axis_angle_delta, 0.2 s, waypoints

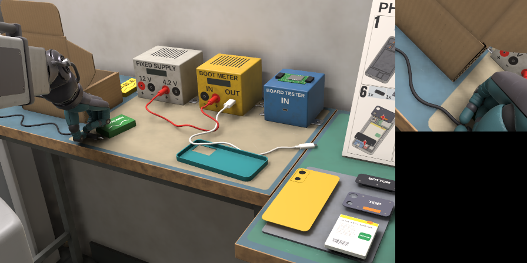R 612 306 -1, -1 4 -100, 99 16 0, 0, tips 17 38 104, 19 56 103, 6 37 87, -9 32 78, -19 32 71. Base. Camera -91 -433 505, 75 48 -46, 50 -86 -8

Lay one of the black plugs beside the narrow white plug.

position: -0.5 -0.3 1.1; rotation: -0.02 -0.03 -1.00 3.0; thumb: 0.0 0.2 0.0; index: 0.0 -0.3 -0.1; middle: 0.0 0.0 0.0; ring: 0.0 0.0 0.0; little: 0.0 0.0 0.0
base: 0.0 0.0 0.0
